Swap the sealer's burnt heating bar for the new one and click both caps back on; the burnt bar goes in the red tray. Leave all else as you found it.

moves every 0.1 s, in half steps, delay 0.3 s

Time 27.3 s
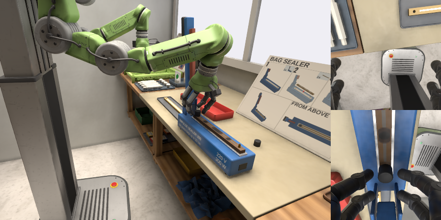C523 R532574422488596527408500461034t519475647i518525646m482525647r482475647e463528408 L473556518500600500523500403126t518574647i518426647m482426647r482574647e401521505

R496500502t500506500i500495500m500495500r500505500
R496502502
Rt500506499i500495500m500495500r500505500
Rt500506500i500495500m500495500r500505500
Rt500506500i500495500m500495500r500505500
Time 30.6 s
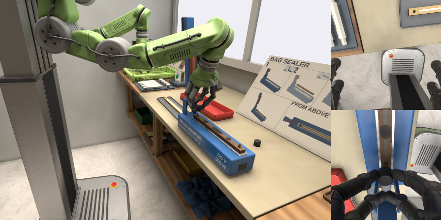C523 R532569422489596527408500461014t518484646i518515646m482505646r482495646e464525408 L472556518500600500523500403126t518574647i518426647m482426647r482574647e401521505

R574514519t500522489i500468483m500470480r500530481
R568532520t500525487i500464479m500466476r500534477
R557554521t500528484i499461475m500463471r500537472
R546568523t500531482i499458471m500460467r500540468
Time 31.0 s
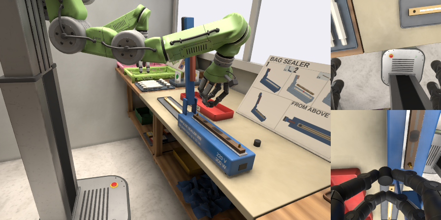C523 R546566424488595527408499460014t518485646i518515646m482504646r482495646e475520409 L473556518500600500523500403126t518574647i518426647m482426647r482574647e401521505

R531576520t501532481i499457469m500458465r500541466
R518572516
R507560510i499456469
R502544504
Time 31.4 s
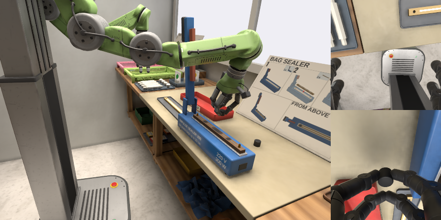C523 R557578429487595527408499460012t518486645i518514646m482504645r482495645e487521411 L473556518500600500523500403126t518574647i518426647m482426647r482574647e401521505

R497530499
R497524499
R497518499t499526486i499462476m500464473r500536473
R498512501t499520490i499470483m500471481r500529481
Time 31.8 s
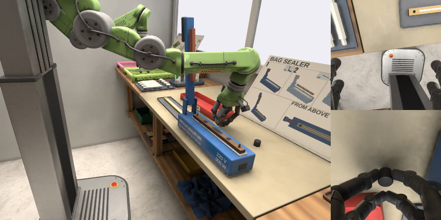C523 R559590430488595527408499460012t519486645i518514646m482504645r482495645e490523412 L473556518500600500523500403126t518574647i518426647m482426647r482574647e401521505

R497506499t499514494i500478490m500479488r500521488
hold
Rr500521488
hold
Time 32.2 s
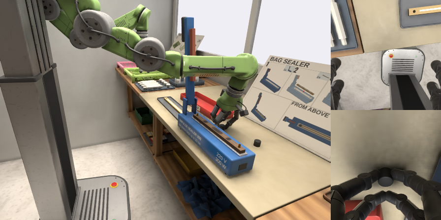C523 R559594430488596527408500461013t519486645i518514646m482504645r482495645e490525412 L473556518500600500523500403126t518574647i518426647m482426647r482574647e401521505

Rt500512495i500483493m500484491r500516491
R498500501t500504499i500494498m500494498r500506498
R498502501t500499500i500501500m500501500r500499500
Rt500499500i500501500m500501500
Rt500498500i500501500m500501500r500499500
Rt500498500i500502500m500502500r500498500
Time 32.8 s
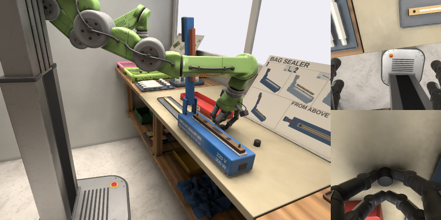C523 R559594430489596527408500461014t518484646i518515646m482505646r482494646e490525411 L473556518500600500523500403126t518574647i518426647m482426647r482574647e401521505

R497500499t500494500i500506500m500507500r500493500
R500488496t500490500i500510500m500515500r500486500
R501474490t500489501i500511501
R502462487t500495501i500505501
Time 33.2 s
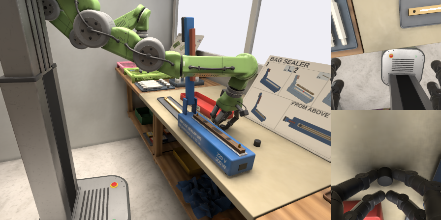C523 R559594430489596527408500461018t518482646i518516646m482507646r482491646e490525412 L472556518500600500523500403126t518574647i518426647m482426647r482574647e401521505

R497460481498500501500t500502500i500499500m500505500
R495452462495500498500t500505500i500497500r500498500
R492444443491500496500
R488440431488500495500
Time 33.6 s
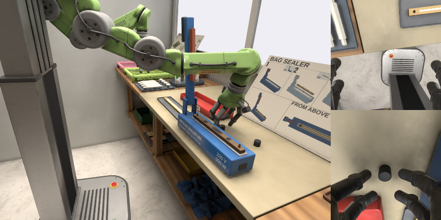C523 R560589428489596527408500461038t518472647i518526646m482521646r482478646e490524411 L473556518500600500523500403126t518574647i518426647m482426647r482574647e401521505

R486440428486500496500t500501500
R481444419484498495500
R475450411481498494500
R471454404480500493500
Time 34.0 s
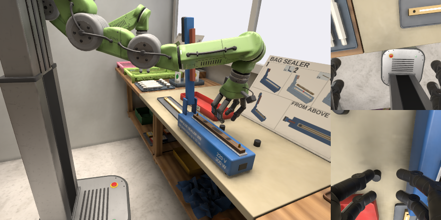C523 R558577416492598521408501461031t518477647i518523646m482523646r482477646e487522408 L473556518500600500523500403126t518574647i518426647m482426647r482574647e401521505

R470456403481500494500
R472462411484500495500
R477468424487500498500
R483478443490500499500
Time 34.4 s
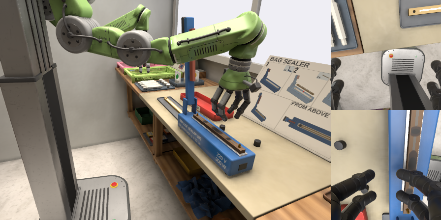C523 R554567397498600508408501461030t518477647i518523646m482523646r482477646e481520404 L473556518500600500523500403126t518574647i518426647m482426647r482574647e401521505

R488488461
R494496481
hold
hold
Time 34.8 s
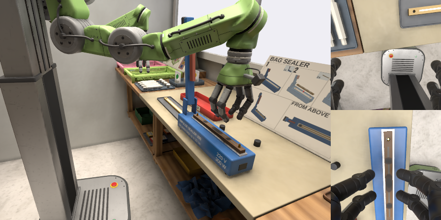C523 R549562383500600501408500461030t518477647i518523646m482523646r482477646e477517400 L472556518500600500523500403126t518574647i518426647m482426647r482574647e401521505

hold
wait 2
R492508514
R487518525
R482526535
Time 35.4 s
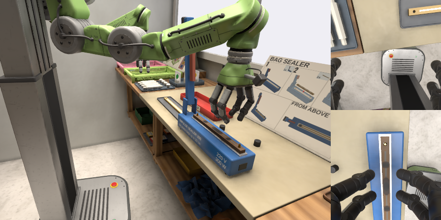C523 R549562381500600500408500461030t518477647i518523646m482523646r482477646e477517399 L473556518500600500523500403126t518574647i518426647m482426647r482574647e401521505

R482528535
R484534534
R486536528
R490534519
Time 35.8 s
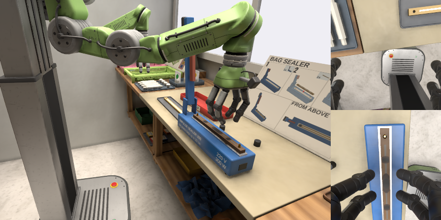C523 R547565385500600500408500461030t518477647i518523646m482523646r482477646e474520401 L473556518500600500523500403126t518574647i518426647m482426647r482574647e401521505

R493530513
R495526507
R496522505
R496516502
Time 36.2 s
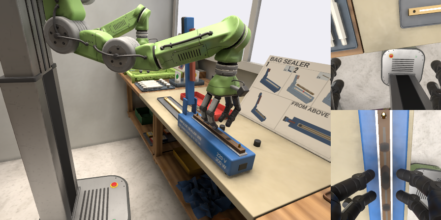C523 R545572391499600500408499461030t518477647i518523646m482523646r482477646e471525403 L473556518500600500523500403126t518574647i518426647m482426647r482574647e401521505

R498512501
hold
R497502499
hold
